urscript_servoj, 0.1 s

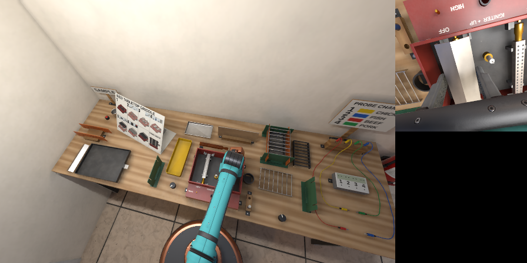R joints 2 -14 111 0 83 -9, 509 -18 983, 0 0 -100, -11 99 0, 52. Base. Camera 200 -20 1957, 46 23 -86, 35 -94 -7
servoj([0.0404, -0.2505, 1.9387, 0.0007, 1.4511, -0.1502])
rq_move(135)
set_base([0.000, 0.000, 0.0000])

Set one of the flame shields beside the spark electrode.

servoj([0.0408, -0.2505, 1.9542, 0.0012, 1.4329, -0.1507])
rq_move(158)
